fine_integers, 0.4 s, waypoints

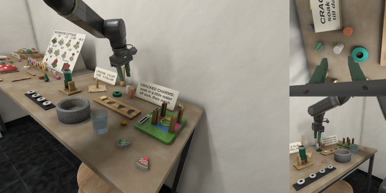R 703 123 899, 25 -4 -97, -97 -1 -25, 42. Base. Camera 192 -328 1114, 77 48 -43, 56 -82 9
70300,12283,89901,-21110,20980,-3086,4172,0,0,0

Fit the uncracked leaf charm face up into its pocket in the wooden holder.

75424,11583,90869,-15218,26348,-1201,4172,-22,15,1
